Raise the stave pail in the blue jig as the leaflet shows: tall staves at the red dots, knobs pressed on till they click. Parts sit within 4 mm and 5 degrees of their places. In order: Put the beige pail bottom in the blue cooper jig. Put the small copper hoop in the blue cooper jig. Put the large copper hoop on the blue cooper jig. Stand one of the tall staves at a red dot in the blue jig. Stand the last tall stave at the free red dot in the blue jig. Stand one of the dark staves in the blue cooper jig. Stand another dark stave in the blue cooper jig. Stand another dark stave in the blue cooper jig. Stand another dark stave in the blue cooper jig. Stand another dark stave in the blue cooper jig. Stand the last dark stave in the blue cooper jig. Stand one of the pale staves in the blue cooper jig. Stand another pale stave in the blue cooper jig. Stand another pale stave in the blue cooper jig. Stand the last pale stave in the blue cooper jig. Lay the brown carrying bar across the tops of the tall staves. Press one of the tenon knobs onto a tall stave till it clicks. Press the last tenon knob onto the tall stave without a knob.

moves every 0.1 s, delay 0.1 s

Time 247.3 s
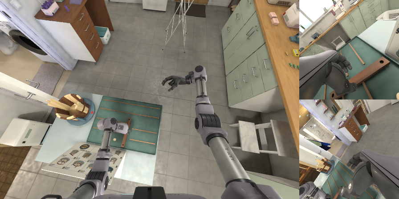C568 R531663341422531445457537582064t514507624i524586625m505586626r489540566l473538559e567621269 L450728270500600500402500518039t515480624i523426626m505426625r489460566l473462560e438648206 E500569

L500505500
L499510500
L500514500
L500514500
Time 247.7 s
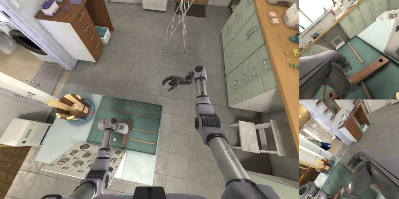C568 R531663341422531445457537582064t514507624i524586625m505586626r489540566l473538559e567621269 L450732270500600500402500518039t515480624i523426626m505426625r489460566l473462560e438648207 E500569

L500514500
L500513500
L500511500
L500509500
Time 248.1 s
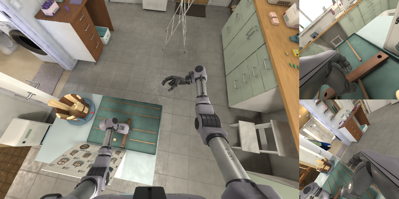C568 R531663341422531445457537582064t514507624i524586625m505586626r489540566l473538559e567621269 L450737270500600500402500518039t515480624i523426626m505426625r489460566l473462560e439648210 E500569

L500507500
L500504500
hold
hold
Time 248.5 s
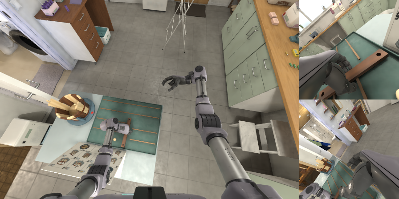C568 R531663341422531445457537582064t514507624i524586625m505586626r489540566l473538559e567621269 L450739270500600500402500518039t515480624i523426626m505426625r489460566l473462560e439648212 E500569

Lt500497500i500502500m500501500
L500499500t500494500i499506500m500505500
hold
Lt500495500i499506500m500504500
Lt500496500i500505500m500504500
Lt500496500m500504500
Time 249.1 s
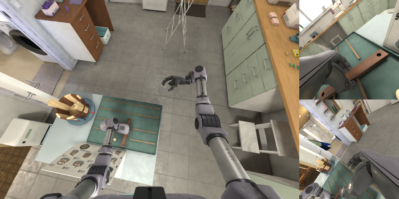C568 R531663341422531445457537582064t514507624i524586625m505586626r489540566l473538559e567621269 L450739270500600500402500518027t515474624i522432626m505431625r489460566l473462560e439648211 E500569

Lt501495499i500504499m500502500
L500500500t502483495i499510497m500506497r500500498l500500498
L500496500t502476492i499514496m500510496r500500497
L499489501t502481493i499512496m500508496r500500497l500500497
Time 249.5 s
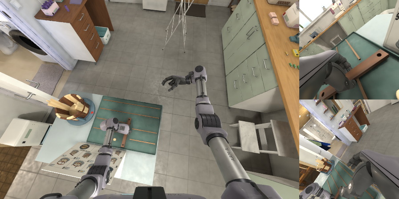C568 R531663341422531445457537582064t514507624i524586625m505586626r489540566l473538559e567621269 L450739270500600500402500518023t515472624i522433626m505433625r489460565l473462559e439648211 E500569

L494477504500498500500t502482494i499513496m500509497r500500497
L488467508499495502500t502483495r500500497l500500498
L474463518499490504500t502482495i499511497m500508498r500500497l500500498
L462464527499486506500r500500497l500500498
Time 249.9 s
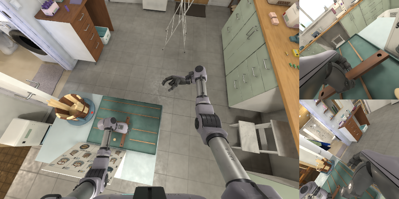C568 R531663341422531445457537582064t514507624i524586625m505586626r489540566l473538559e567621269 L446728272498600499401498513023t515472624i522434625m505434625r489460561l473462556e434648207 E500569

L454463534499483506500t502482495m500507498r500499497l500500498
L454461535499482506500t502484496l500499498
L455461534499483505500t502485496i499510498m500506498r500499498l500499498
L454459535499483505500i499509498r500499498l500499498
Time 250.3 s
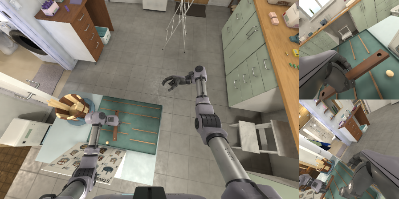C568 R531663341422531445457537582064t514507624i524586625m505586626r489540566l473538559e567621269 L428712286489599496401489489023t515472624i522434625m505434625r488459558l473462553e419644212 E500569

L454459534500483504500t502486497m500505498l500499498
L454460533500483503500t502487497i499508498r500499499
L452461533500482502500t502489497i499507498m500504498l500499499
L450462533501482501500m500503499r500499500
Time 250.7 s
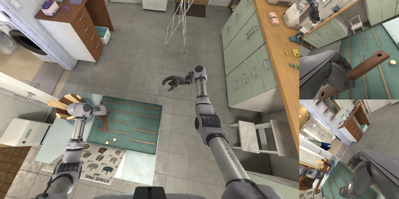C568 R531663341422531445457537582064t514507624i524586625m505586626r489540566l473538559e567621269 L408695300486599492408484465023t515472624i522434626m505434625r488458556l472461551e403636220 E500569

L448465532501481500500t501490498i500506498
L447467530502480500500
L445470528502479499500t501488497i499507498m500504498
L441473526503477499500i499508498
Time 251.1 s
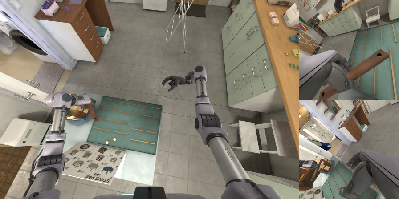C568 R531663341422531445457537582064t514507624i524586625m505586626r489540566l473538559e567621269 L386680313488599490421485440024t515473624i522434626m505434625r488457556l472460551e390625229 E500569

L436476525505474498500
L435481521506472497500m500505499
L432488515506469497500t502487497
L433496510506468498500
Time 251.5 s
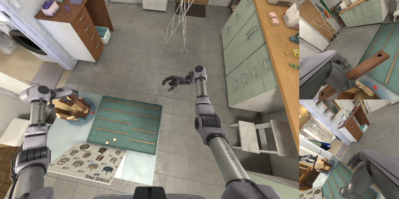C568 R531663341422531445457537582064t514507624i524586625m505586626r489540566l473538559e567621269 L360671323496600493449492414023t515472624i522434626m505433625r488457556l472460551e382615235 E500569

L441505505506471499500
L455512501505477499500
L474513499503486500500t501488497
L490510499t501489497m500504498
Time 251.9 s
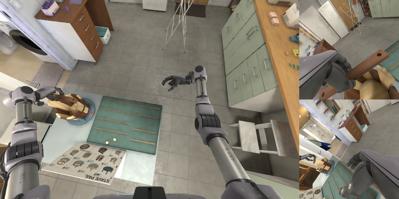C568 R531663341422531445457537582064t514507624i524586625m505586626r489540566l473538559e567621269 L338673325502600500485500401023t515472624i522434626m505434625r488457556l472460551e381611240 E500569

L499507500i499507498
Lt501490497
Lt502489497m500504499
Lt502487497i499508498m500505499
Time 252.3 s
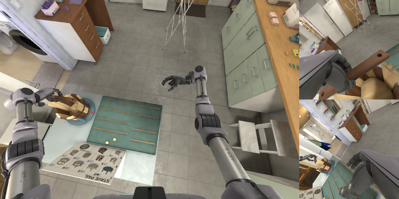C568 R531663341422531445457537582064t514507624i524586625m505586626r489540566l473538559e567621269 L337675325501600500487500401024t515473624i522434625m505434625r488457556l472460551e382611240 E500569

Lt502484496i499509498m500506499
L500500498m500506498
L500501494
L500503488499499501500t501487497m500505498
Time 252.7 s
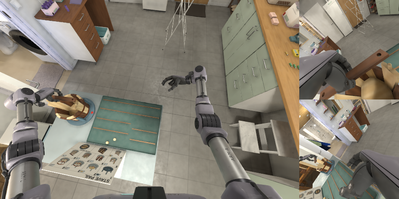C568 R531663341422531445457537582064t514507624i524586625m505586626r489540566l473538559e567621269 L337675324500600500486500401023t515472624i522434626m505434625r488457556l472460551e381612239 E500569

L501505484t501488497i499508498
L501504487t501489497i499507498m500504498
L501502492499500500500t501490498m500503499
L500502498t501491498i500506498
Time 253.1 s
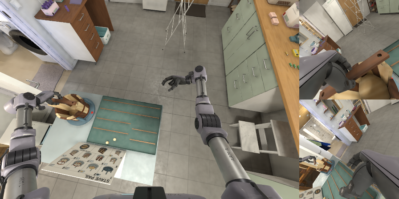C568 R531663341422531445457537582064t514507624i524586625m505586626r489540566l473538559e567621269 L337677319499600499487499401023t515473624i522434626m505434625r488457556l472460551e379613232 E500569

L500504499500500500500
L500505500t502490498
L500504500t502489497
L500504501t502488497i499507498m500504498
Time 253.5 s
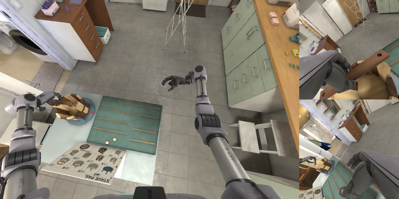C568 R531663341422531445457537582064t514507624i524586625m505586626r489540566l473538559e567621269 L337679318499600499487499401024t515473624i522434625m505434625r488457556l472460551e380613232 E500569

L500505500
L500505500t501487497i499508498m500505498
L500505500t501486496
L500503500t501485496i499509498
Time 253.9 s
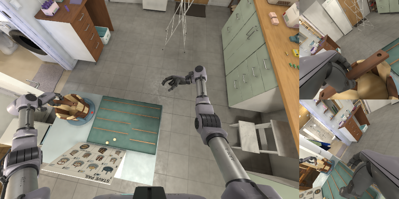C568 R531663341422531445457537582064t514507624i524586625m505586626r489540566l473538559e567621269 L337681319499600499487499401023t515472624i522434625m505434625r488457556l472460551e380614233 E500569

hold
Lt502486496m500506498
L500500500
hold
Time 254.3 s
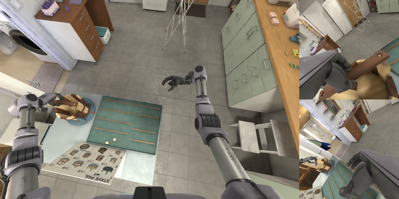C568 R531663341422531445457537582064t514507624i524586625m505586626r489540566l473538559e567621269 L337681319499600499487499401023t515472624i522434626m505434625r488457556l472460551e381614234 E500569

Lt502487497i499508498m500505499
L500501500t502488497
L500503500
L500505500500499499500m500504498
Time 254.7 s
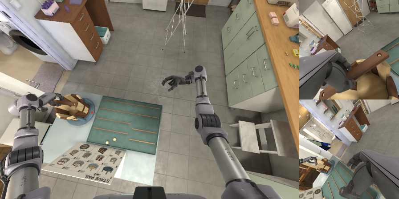C568 R531663341422531445457537582064t514507624i524586625m505586626r489540566l473538559e567621269 L337682319499600499487499401023t515472624i522434626m505434625r488457556l472460551e381614234 E500569

L500505499t501489497i499507498
L499505499500500500500
L499505499m500504499
L500504500t501488497i499508498
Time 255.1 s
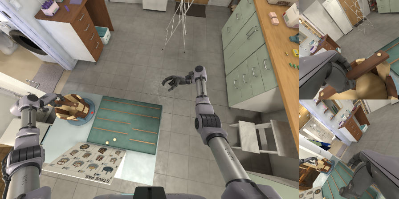C568 R531663341422531445457537582064t514507624i524586625m505586626r489540566l473538559e567621269 L337684318500600499488499401023t515473624i522434626m505434625r488457556l472460551e382614235 E500569

L500504499t502487497m500505499
Lm500505498
hold
hold
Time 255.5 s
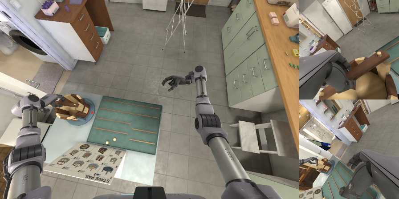C568 R531663341422531445457537582064t514507624i524586625m505586626r489540566l473538559e567621269 L337685318500600499488499401023t515472624i522434626m505434625r488457556l472460551e382614236 E500569

Lt501491498i500506499m500503499
L500499500t500497500i500502500m500501500
Lt500501500i500499500m500499500
hold
Li500499500m500499500
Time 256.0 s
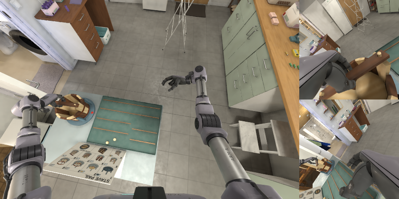C568 R531663341422531445457537582064t514507624i524586625m505586626r489540566l473538559e567621269 L337685318500600499488499401026t515474625i522433626m505433625r488457556l472460551e382614235 E500569

L500499500t500501500i500499500m500499500
L500495500t500503500i500497500m500497500
L500489500t500507500i501493499m500494500r500501503l500501502
L500478500t500507500i501493499m500493500r500501505l501502505
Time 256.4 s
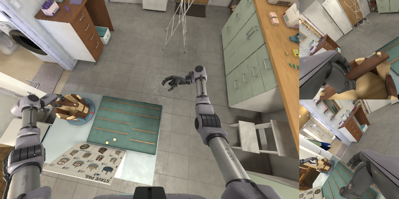C568 R531663341422531445457537582064t514507624i524586625m505586626r489540566l473538559e567621269 L337683318500600499488499401030t515476624i522431626m505430625r488457556l472460551e381614234 E500569

L500470500m500496500r500501505l501502506
L500475500i500498500r500501505l500501505
L500486500r500501505l500500504
L501494500r500501504
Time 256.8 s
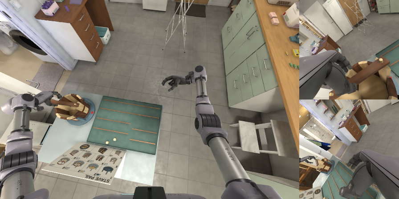C568 R531663341422531445457537582064t514507624i524586625m505586626r489540566l473538559e567621269 L337674318500600499488498401042t515482624i523425625m505425625r489459562l473462557e377611229 E500569

hold
Lr500501501
hold
L501500500t500498500i500501500m500501500
L505499498499503501500i500500501m500500501
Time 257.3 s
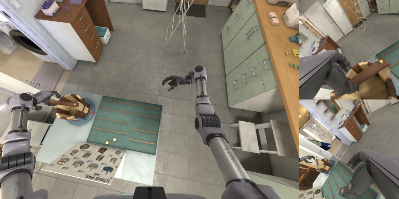C568 R531663341422531445457537582064t514507624i524586625m505586626r489540566l473538559e567621269 L337673318500600499488499401042t515482624i523424625m505425625r489460566l473462559e377611228 E500569

L511498495498508502500t501491499i500504500m500504500r500500499l500500499
L526497487496518504500t500499500i500501500m500501500r500500501l500501500
L541497479494527505500t500497499i500503499m500503499r500500501
L551500472493533505500t500502500i500501500m500501500l500500501
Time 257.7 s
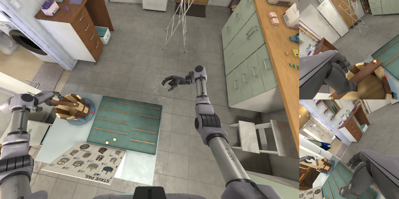C568 R531663341422531445457537582064t514507624i524586625m505586626r489540566l473538559e567621269 L345672314495600495470494405035t515477624i523427625m505427625r489460566l473463559e374610221 E500569

L554503468493535505500
L555509463494536504500
L554516459494536502500
L548524458495534500500
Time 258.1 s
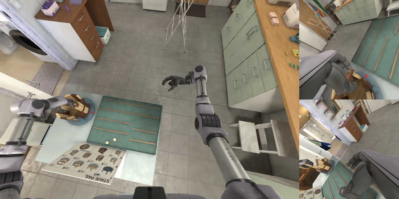C568 R531663341422531445457537582064t514507624i524586625m505586626r489540566l473538559e567621269 L367674300483598492429482432035t515478624i523428625m505428625r489460567l473462560e372608210 E500569

L545530458496533499500
L540537458497531498500
L536542460499529498500
L534547462499527497500
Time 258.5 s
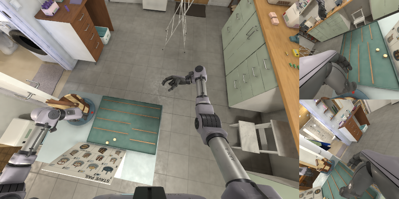C568 R531663341422531445457537582064t514507624i524586625m505586626r489540566l473538559e567621269 L384687283480598496406480472035t515478624i523428625m505428625r489460567l473462560e378616202 E500569

L534548465499524496500
L535548468499520495500
L538547469499518495500
L541544471498517494500
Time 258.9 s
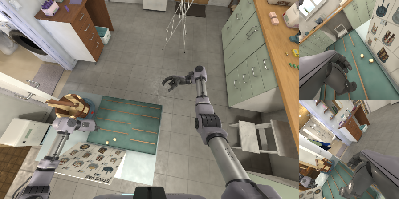C568 R531663341422531445457537582064t514507624i524586625m505586626r489540566l473538559e567621269 L399707268486599501401486504035t515478624i523428625m505428625r489460567l473462560e394631197 E500569

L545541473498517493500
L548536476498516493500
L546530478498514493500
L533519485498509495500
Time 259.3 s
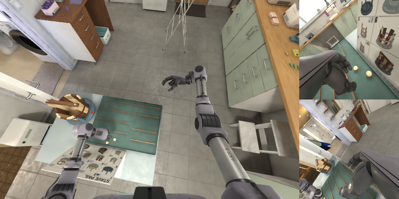C568 R531663341422531445457537582064t514507624i524586625m505586626r489540566l473538559e567621269 L418724257496600501404496528035t515478624i523428625m505428625r489460567l473462560e414642196 E500569

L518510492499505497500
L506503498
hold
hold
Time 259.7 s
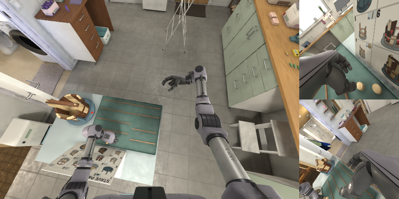C568 R531663341422531445457537582064t514507624i524586625m505586626r489540566l473538559e567621269 L426728254500600500406500535035t515478624i523428625m505428625r489460567l473462560e418644196 E500569

L500500500
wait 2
L496500501
L489501503
L477501507
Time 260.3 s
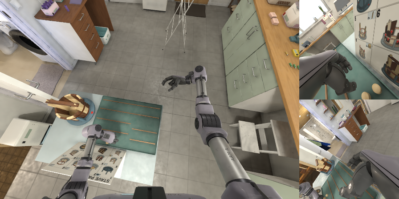C568 R531663341422531445457537582064t514507624i524586625m505586626r489540566l473538559e567621269 L424728255500600500406500534035t515478624i523428625m505428625r489460567l473462560e417643197 E500569

L468500509
L472499507
L484499504
hold
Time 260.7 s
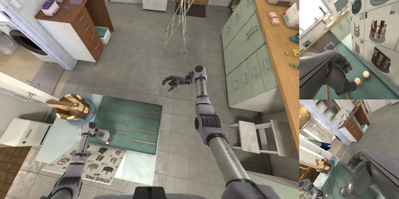C568 R531663341422531445457537582064t514507624i524586625m505586626r489540566l473538559e567621269 L413728257500600500406500534035t515478624i523428625m505428625r489460567l473462560e411641202 E500569

L499500501
hold
hold
L501506500
L501513500
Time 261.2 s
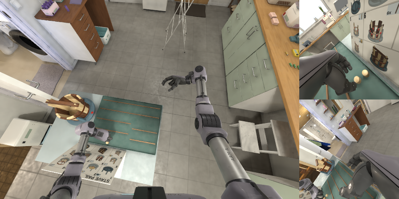C568 R531663341422531445457537582064t514507624i524586625m505586626r489540566l473538559e567621269 L413729258500600500406500534035t515478624i523428625m505428625r489460567l473462560e411641203 E500569

L501516500
L500515500500500500500
L500514500
L500513500
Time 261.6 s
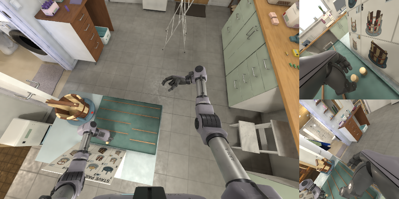C568 R531663341422531445457537582064t514507624i524586625m505586626r489540566l473538559e567621269 L413735258500600500406500534035t515478624i523428625m505428625r489460567l473462560e414643207 E500569

L500510500
L500508500
L500506500
L500505500
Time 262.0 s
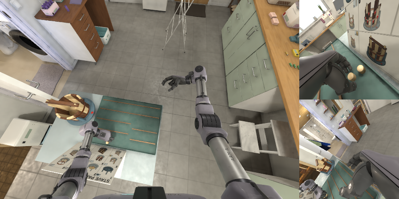C568 R531663341422531445457537582064t514507624i524586625m505586626r489540566l473538559e567621269 L413739258500600500406500534035t515478624i523428625m505428625r489460567l473462560e415643210 E500569

hold
hold
hold
L500499500t500498500i500504500m500504500
Lt500494500i499507500m500507500
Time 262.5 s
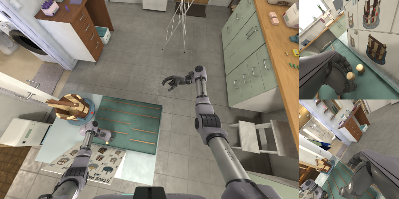C568 R531663341422531445457537582064t514507624i524586625m505586626r489540566l473538559e567621269 L413740258500600500406500534034t515478624i523429625m505429625r489460567l473462560e415643211 E500569

Lt500491500i499510500m500507500
Lt500491500i499506500m500505500
Lt500497501i500505500m500505500
Li500501500
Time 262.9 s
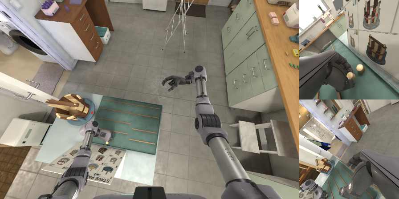C568 R531663341422531445457537582064t514507624i524586625m505586626r489540566l473538559e567621269 L413740258500600500406500534018t515470624i522437626m505437625r489460567l473462560e415643211 E500569

Lt501491497i499507498m500505498r500500498l500500499
L500499500t502479492i499511496m500508496r500500497l500500497
L500496500r500500497
L499490501t502483494i499512496m500507497r500500497l500500497
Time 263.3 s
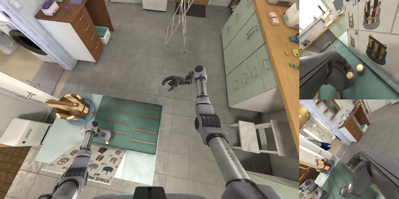C568 R531663341422531445457537582064t514507624i524586625m505586626r489540566l473538559e567621269 L413739258500600500406500534013t515467623i522438625m505439625r489460564l473462557e415643210 E500569

L497477503500499500500t502485495r500500497l500500498
L493463506500497501500r500500497l500500498
L484454514501494502500i499511497r500500497l500500498
L476450524501490503500t502486496i499510497m500506498r500499497l500500498
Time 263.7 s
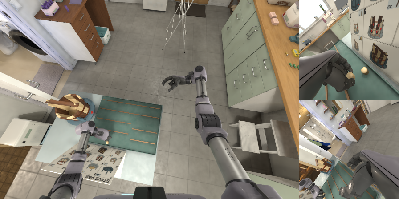C568 R531663341422531445457537582064t514507624i524586625m505586626r489540566l473538559e567621269 L410725261498600501405498530013t515468624i522439625m505440625r489460560l473462555e407640203 E500569

L471451534500485503500r500499497l500499498
L469453540499482503500t502487496m500505498l500499498
L468457542499480502500t502488496i499509497m500504498r500499498l500499498
L467458544500479502500t502489497i499508498
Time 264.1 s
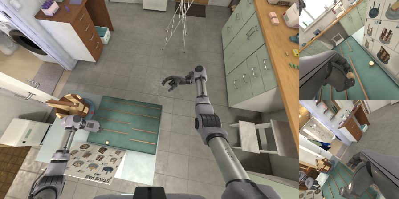C568 R531663341422531445457537582064t514507624i524586625m505586626r489540566l473538559e567621269 L398706276494600499400494507014t515468624i522439626m505440625r488459557l473461552e393631207 E500569

L465459544500477502500t501490497m500503499r500499499l500499499
L465459543500477501500t501489497r500499499
L464460542501476500500l500499499
L463460542502476499500t501490498
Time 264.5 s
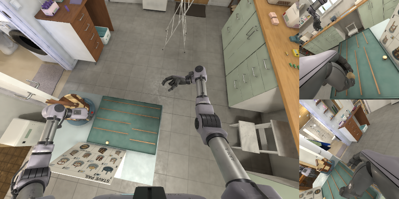C568 R531663341422531445457537582064t514507624i524586625m505586626r489540566l473538559e567621269 L383688294493600496404492473014t515468624i522439626m505439625r488458556l472460551e383622217 E500569

L461460541503475498500t501491498
L461463539503474497500i499507498m500503499
L465476532503477496500t502492498i500506498m500502499
L472490525503481496500t502493498
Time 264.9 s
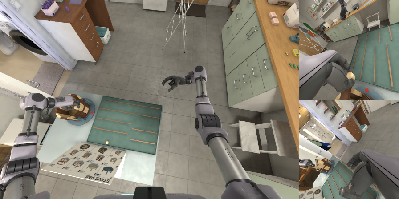C568 R531663341422531445457537582064t514507624i524586625m505586626r489540566l473538559e567621269 L367674310499600498419498441015t515469624i522439626m505439625r488457556l472460551e378614226 E500569

L484501514502489498500t502494498i500505498m500501499r500500501l500500501
L494506505t501494499m500501500
L500506501t501492498
Lt501488497i499508498m500503499
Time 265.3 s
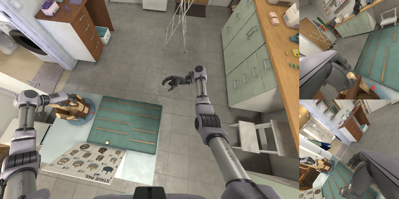C568 R531663341422531445457537582064t514507624i524586625m505586626r489540566l473538559e567621269 L363675314501600500426500433015t515469624i522439626m505439625r488457556l472460551e379614230 E500569

hold
Lt501489497m500504499
Lt501491497m500503499r500500499
Lt501492498i499507498l500500499
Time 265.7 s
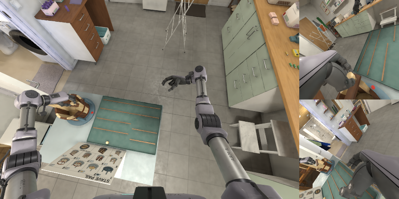C568 R531663341422531445457537582064t514507624i524586625m505586626r489540566l473538559e567621269 L363675314501600500426500433014t515469624i522439626m505439625r488457556l472460551e379614230 E500569

L499500500t501493498m500502499
Li500506498r500500501
Ll500500501
Lt501493498
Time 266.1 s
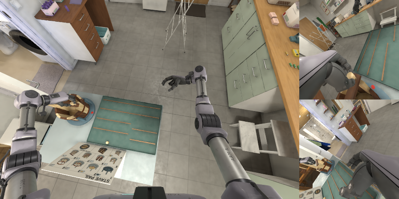C568 R531663341422531445457537582064t514507624i524586625m505586626r489540566l473538559e567621269 L363675314501600500426500433015t515469624i522439626m505440625r488457556l472460551e379614230 E500569

Lt502492498
Lt502491498
L500500500500500499500t502490498i499507498
L499500500501500496500r500500499l500500499
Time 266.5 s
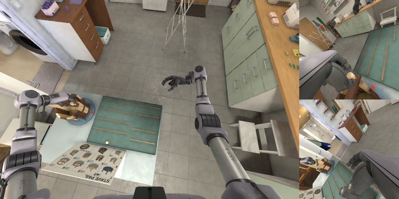C568 R531663341422531445457537582064t514507624i524586625m505586626r489540566l473538559e567621269 L363675314501600500426501433015t515469624i522439626m505440625r488457557l472460552e379614230 E500569

L499499501501500494500t501491498
L499499501501499493500t501492498
L500499501501500494500t501493498i500506498m500501500
Lt501494498r500500501l500500501
